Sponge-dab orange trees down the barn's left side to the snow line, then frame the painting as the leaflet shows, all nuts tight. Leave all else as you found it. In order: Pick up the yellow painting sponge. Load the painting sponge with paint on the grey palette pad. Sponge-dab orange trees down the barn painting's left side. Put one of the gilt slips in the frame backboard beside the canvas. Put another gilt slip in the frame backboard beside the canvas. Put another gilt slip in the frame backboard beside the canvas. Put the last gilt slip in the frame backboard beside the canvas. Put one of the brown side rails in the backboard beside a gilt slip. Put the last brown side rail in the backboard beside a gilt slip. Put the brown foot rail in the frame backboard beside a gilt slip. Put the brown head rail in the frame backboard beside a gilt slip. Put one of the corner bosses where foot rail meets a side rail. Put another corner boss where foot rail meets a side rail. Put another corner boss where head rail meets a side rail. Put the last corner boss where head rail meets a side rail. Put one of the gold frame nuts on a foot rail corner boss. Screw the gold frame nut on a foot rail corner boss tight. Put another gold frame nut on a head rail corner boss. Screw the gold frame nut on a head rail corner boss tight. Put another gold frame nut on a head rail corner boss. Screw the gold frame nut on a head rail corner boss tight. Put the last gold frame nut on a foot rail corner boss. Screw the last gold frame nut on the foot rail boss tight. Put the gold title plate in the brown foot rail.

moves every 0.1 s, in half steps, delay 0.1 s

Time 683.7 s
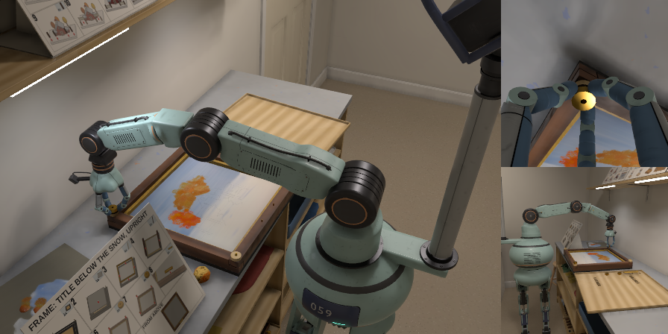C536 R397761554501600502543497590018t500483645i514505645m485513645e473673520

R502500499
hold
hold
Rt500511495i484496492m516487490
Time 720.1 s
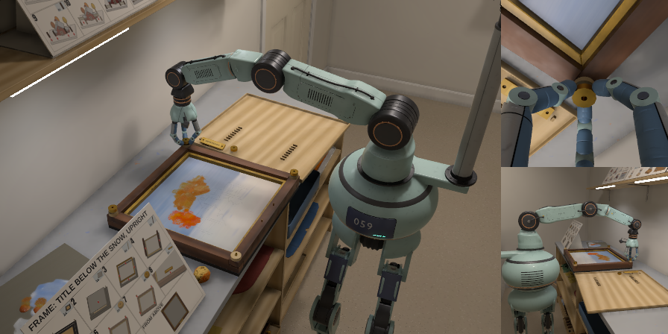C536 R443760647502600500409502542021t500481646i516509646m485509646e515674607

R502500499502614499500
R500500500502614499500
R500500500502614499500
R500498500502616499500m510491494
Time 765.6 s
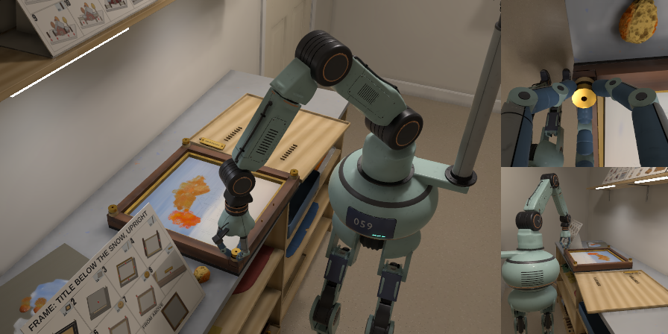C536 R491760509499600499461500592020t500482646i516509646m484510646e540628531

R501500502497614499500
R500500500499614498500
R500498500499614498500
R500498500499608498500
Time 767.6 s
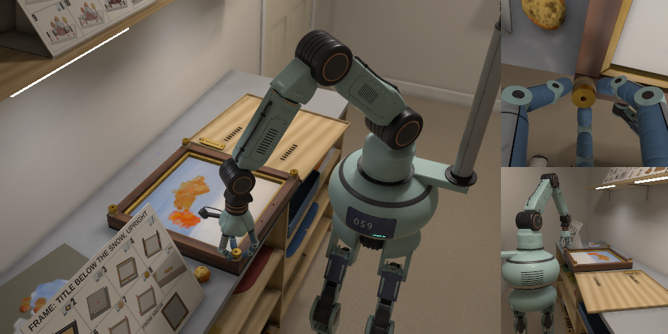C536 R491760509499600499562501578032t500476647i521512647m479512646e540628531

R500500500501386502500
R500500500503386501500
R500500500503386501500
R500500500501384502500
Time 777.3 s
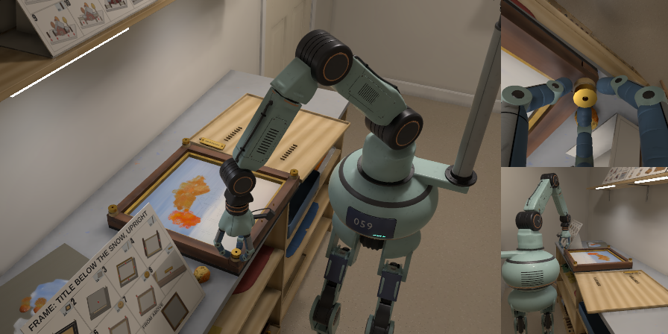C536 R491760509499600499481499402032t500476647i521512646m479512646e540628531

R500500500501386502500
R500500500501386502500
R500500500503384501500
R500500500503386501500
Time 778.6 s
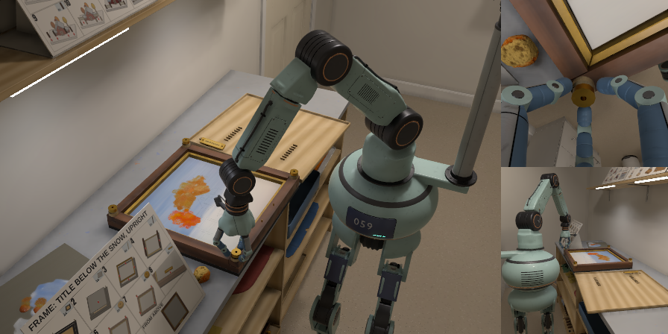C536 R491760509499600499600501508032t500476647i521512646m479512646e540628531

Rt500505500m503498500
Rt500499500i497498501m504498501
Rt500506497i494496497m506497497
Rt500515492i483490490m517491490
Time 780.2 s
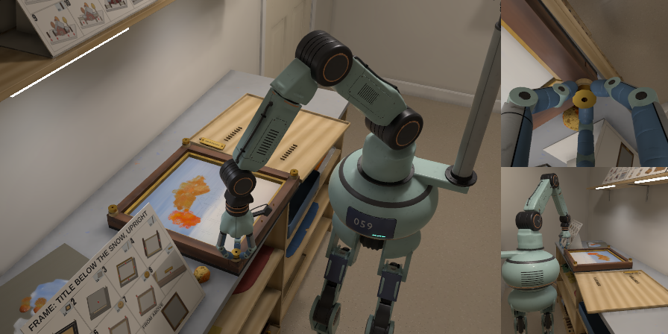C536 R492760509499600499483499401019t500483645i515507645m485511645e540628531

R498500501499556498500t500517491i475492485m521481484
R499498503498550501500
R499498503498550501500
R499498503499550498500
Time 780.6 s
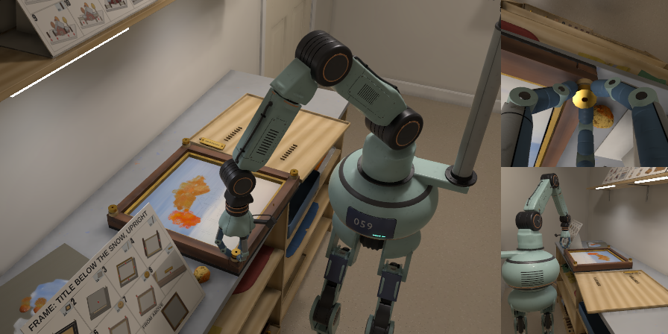C536 R492760509499600499439499421019t500483645i515508645m485511645e540628531

R499498503499550498500
R499500503500550500500
R499498503500550500500i475493486m520480484
R499498503499550498500
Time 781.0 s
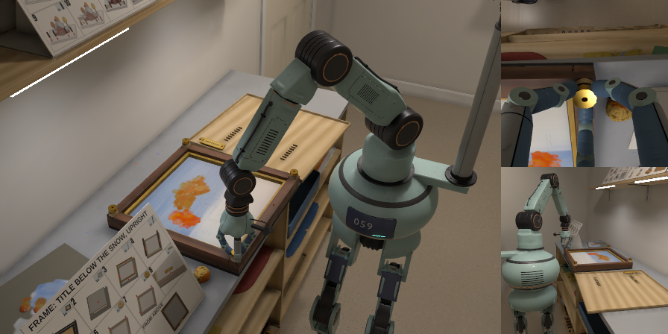C536 R492760509499600499414499450019t500483645i515507645m485511645e540628531

R499498503499552498500
R499498503498552501500i473497485m518477484
R500500500500480500500i471500485
Ri471501485m515474484
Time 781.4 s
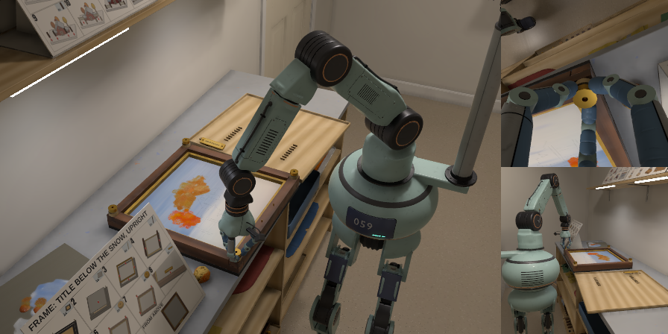C536 R491760509499600499401499486019t500483645i518504645m488514645e540628531

R501500502500486500500
R499500503
hold
R499500503500508500500t501518491i472499485m519474482
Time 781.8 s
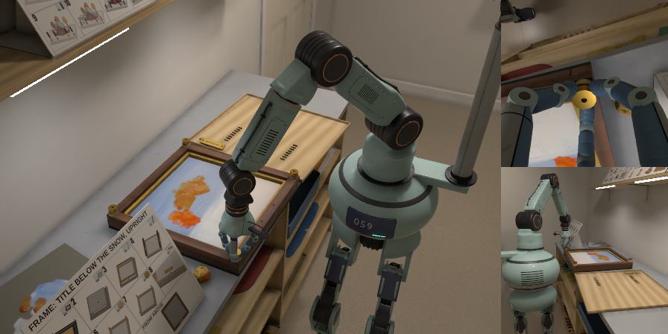C536 R492760508499600499406499467019t500483645i515506645m485512645e540628530

R499500503500520500500
R499500503500520500500i471500485
R502500504500510500500t501519490i477493486m518473482
Rt501519490i484486489m516474483
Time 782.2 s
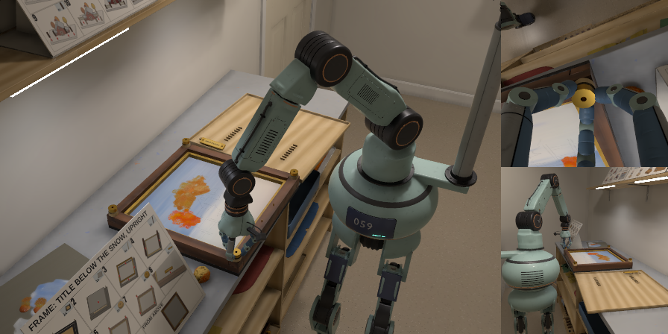C536 R491760509499600499403499476020t500482646i508516644m486511645e540629531

Rt501518491i503485500m514476485
R503500496500502500500t500520490i514489507m518483486
Rt500514493i508487503m512508498
Rt500512495i511488504m507511503
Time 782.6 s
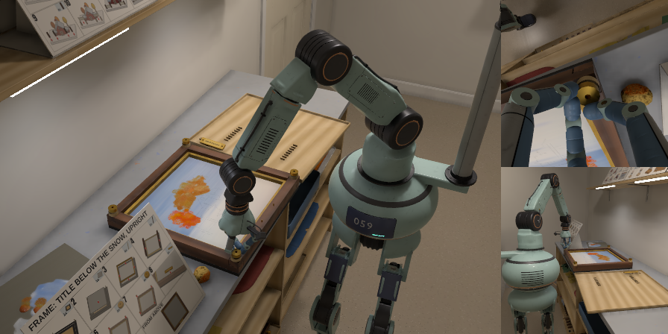C536 R492760510499600500402499478014t500485645i491513635m491489636e540628531

R499502498t500510496i512489505m505512504
hold
Rt500513495i507486503m507509502
R498504492
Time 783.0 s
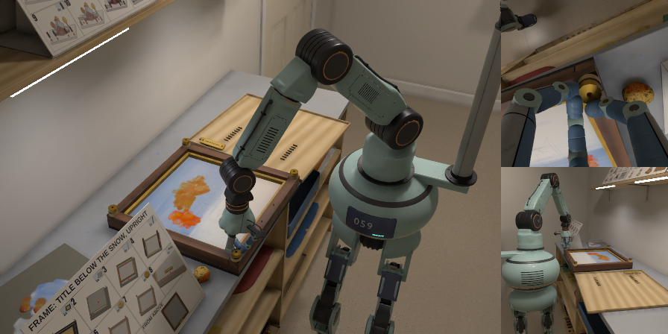C536 R492759510500600500402499478011t500486646i493514637m493491638e540628531

Ri504490502m505504501
Rt500508495i507492503m502506502
Rt500497498i517498506m491512505
Rt500485500i528504508m481518507
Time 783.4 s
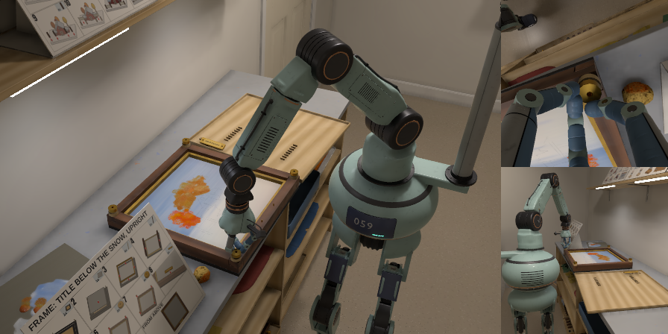C536 R492759510500600500402500478011t500486646i492514638m493491639e540628531

Rt500483501i532506509m478520507
Ri535507509m485520504
Rt500495500i535506509m495510502
Rt500499500i518498503
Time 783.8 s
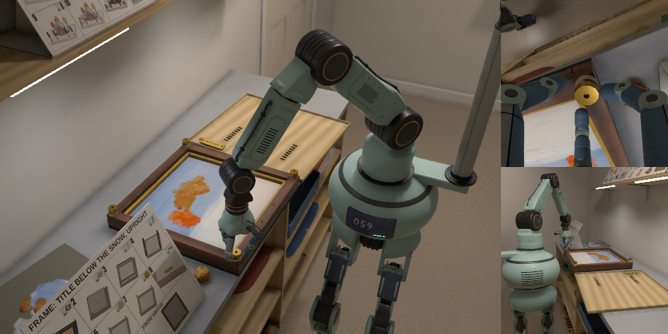C536 R491760509499600500402499478045t500469647i523519646m472514646e540628531

Ri502496501m501500500
Ri494495500
Ri494498499
Ri496499499
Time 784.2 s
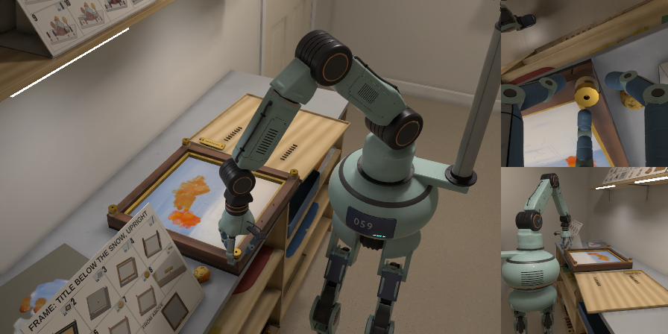C536 R491760509499600500402499478048t500468647i529516647m473516647e540628531

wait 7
R501502502
hold
hold
R498500496t500503500i498499500m502499500
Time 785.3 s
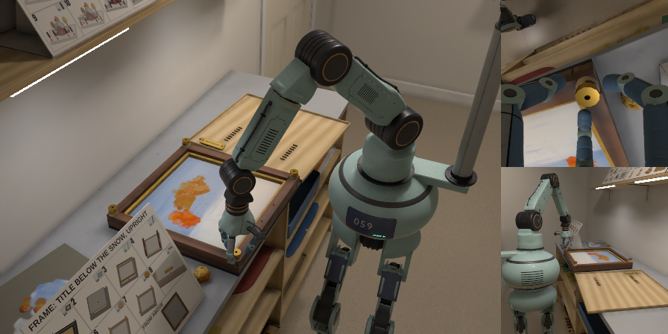C536 R492760510499600500402499478047t500468647i527516647m473516647e540628531

R498498492t500506500i496497500m505497500
R498498492t500502500i499499500m501499500
Rt500508498i491495497m509495497
Rt500502500i499500500m501499500
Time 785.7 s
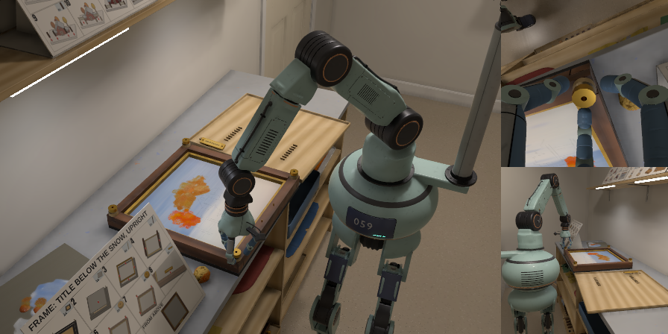C536 R491760508499600500402499478040t500473647i525514647m476514647e540628530

Rt500507497i492496497m508495497
Rt500498500i502501501m498501501
Rt500497501
Rt500501502i499499502m501499502
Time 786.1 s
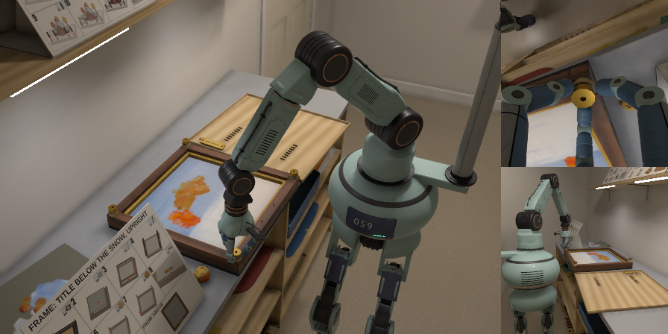C536 R491760508499600500402499478028t500478645i519511645m481511645e540629530

Rm503498501
Rt500505500i496498500m504498500
Rt500505500i495497500m504498500
Rt500510496i489494495m512493495
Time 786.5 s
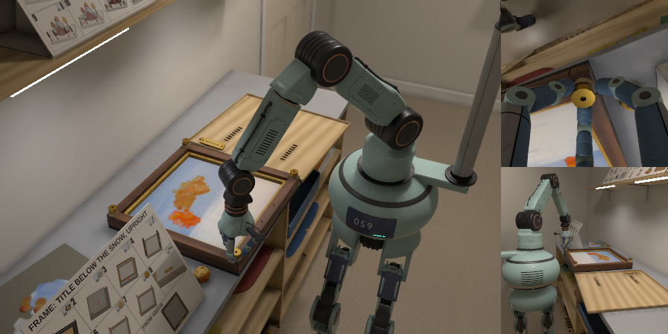C536 R491760508499600500402499478026t500479647i519511647m481510647e540629530

Rt500518491i479488488m522487487
Rt500520489i478487485m525485483
Rt500513493i486492491m518490489
R498500501500504500500t500511494i488494493m516491491
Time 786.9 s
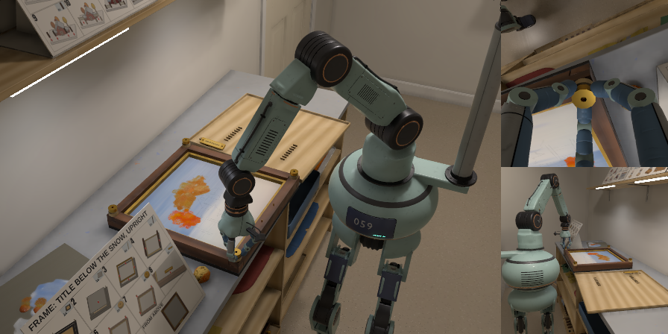C536 R491760508500600500402499478019t500482646i514508645m484509646e540629530

R498500501500520500500t500513494i487493492m517490490
R500500500500540500500t500516492i483492490m520488488
R500500500498548501500t500512494i487495493m515490491
R500500500497550499500i486496493m514489491
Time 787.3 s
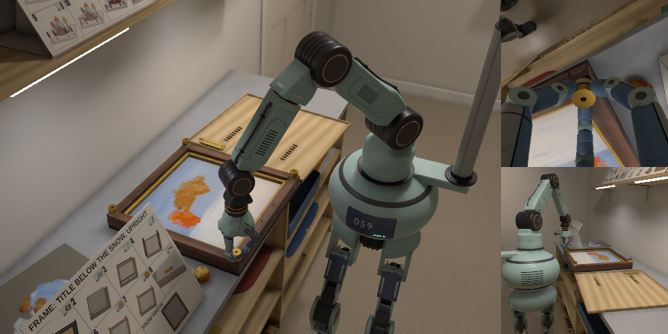C536 R491760508499600500400499494019t500482646i515506645m485510646e540629530

R500500500499550498500i485497493m514488491
R500500500500548500500i484497492m514487490
R500500500500550500500
R500500500500550500500t500513494i482497491m515485489
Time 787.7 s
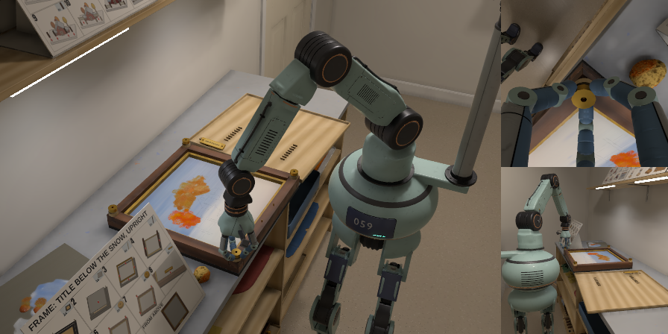C536 R491760508499600499405499531019t500482646i516506645m485511646e540629531

R500500500499550498500t500516492i478497489m517481487
R500500500499548498500t500518490i474497486m519478484
R500500500500536500500t500519490i472498485m519475483
R500500500500488500500m517473483
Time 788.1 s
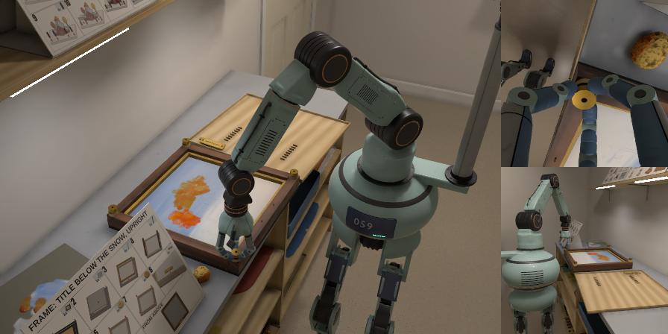C536 R491760508500600499423500564019t500482645i517503644m488515645e540629530

Ri474501487m517471483
Ri475502487m518471482
hold
R505500504
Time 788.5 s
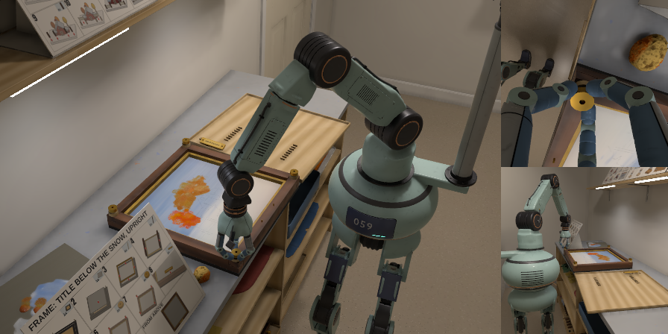C536 R490760508500600499420500560018t500482645i513505644m485514646e539629530

R503500501500500500500i481496489m518471481
Ri484492490
R503500501i485492491
hold
Rt500515492i490495494m518479486
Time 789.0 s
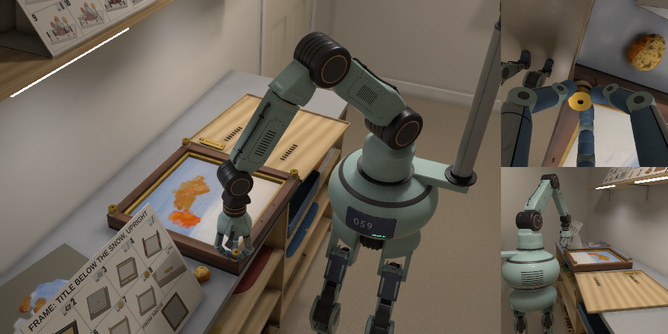C536 R490760508499600499420500560018t500481646i508510643m484512646e539629530

Rt500505498i496498498m506493497
Rt500499500i501501500m499501500
Rt500497500i502502500m497501500
Rt500496500i504503500m496501500
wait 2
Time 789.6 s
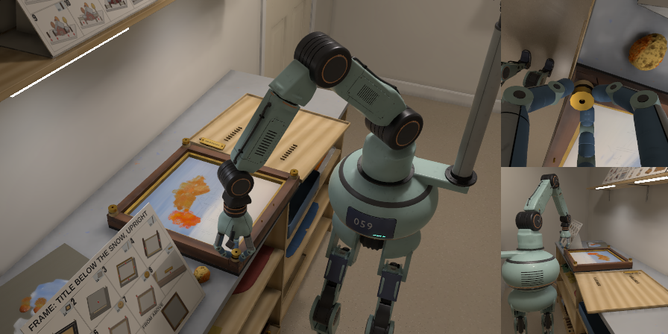C536 R491760508499600499420500560026t500477646i512512644m481515646e539629530

Rt500499500i504501501m499500500
Rt500498500i506500502m498499500
Ri507500502
Ri506500501m498499500
Ri504500501
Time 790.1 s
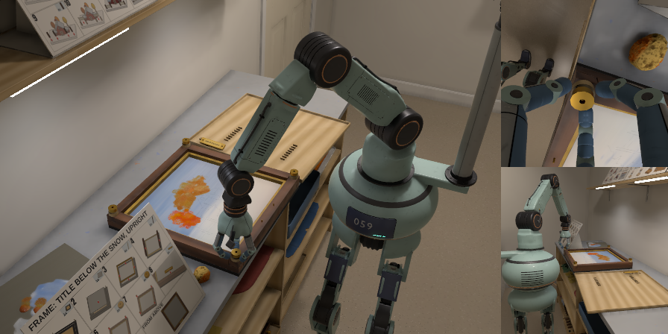C536 R491760508499600499420500560032t500475646i518513645m479514646e539629530

R501500502500494500500
R506500506500466500500
R510498510500442500500
R507498508500456500500
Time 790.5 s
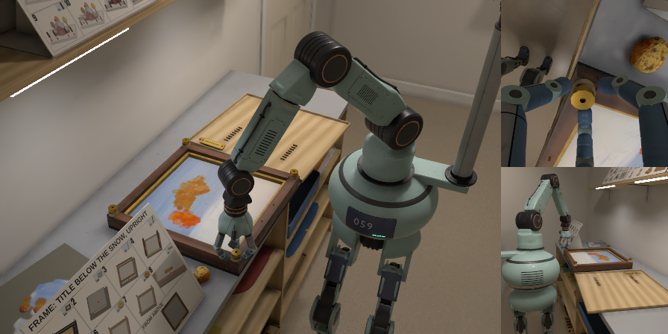C536 R491760509500600499414500551035t500475646i522513646m478513646e540629531

hold
Ri501500500
hold
hold
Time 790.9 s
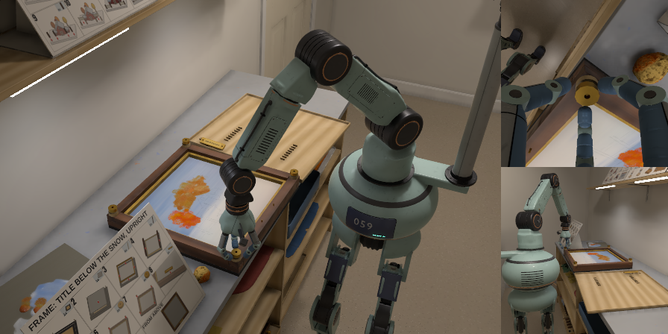C536 R492760510500600499406500533035t500475646i523513646m478513646e540628531

hold
Rt500504500i496498500m504497500
hold
Rt500504500
Rt500504500i501500500m504498500
Rt500504500m504498500
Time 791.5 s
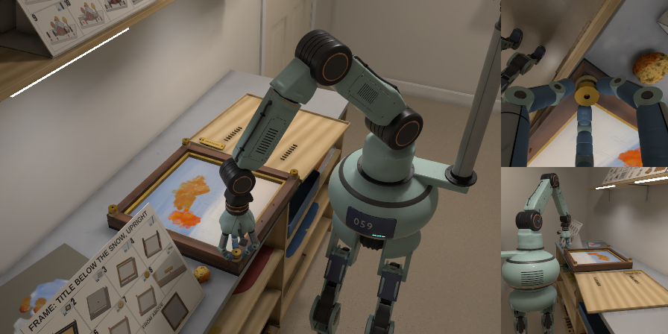C536 R492760509500600499406500533028t500479646i520512647m481511646e540628531

Rt500504498i492495497m506496497
Rt500512494i480489491m516491491
Rt500512494i480488490m516491491
Rt500513494i480488489m517490490
Rt500514493i479487488m518490489
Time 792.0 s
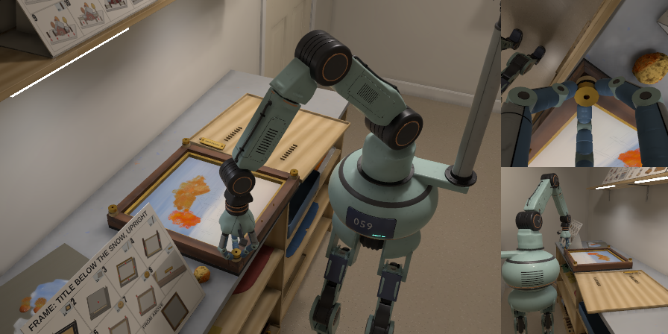C536 R492760509500600499406500533020t500483645i518511646m486508645e540628531

R503500501500512500500t500515492i478486487m519489488
R503500501500532500500t500518491i475484485m521488486
R502500499500546500500t500519489i473483482m524486483
R502500499500550500500t500520488i470484480m524484482
